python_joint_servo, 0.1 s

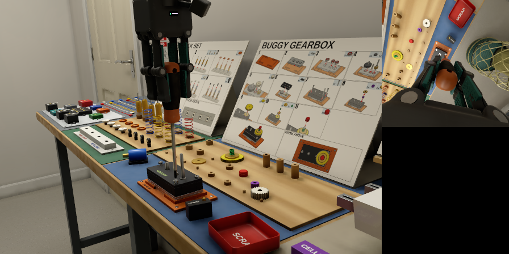R joints 104 42 77 113 -82 -82 -11, 672 -108 204, 0 0 -100, -99 16 0, 30. Torso joints 709. Camera 213 -556 291, 73 64 -24, 65 -76 -6
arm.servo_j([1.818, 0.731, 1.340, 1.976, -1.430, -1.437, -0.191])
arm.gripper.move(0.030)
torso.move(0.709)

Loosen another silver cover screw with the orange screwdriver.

arm.servo_j([1.832, 0.727, 1.324, 1.974, -1.419, -1.431, 0.260])
arm.gripper.move(0.021)
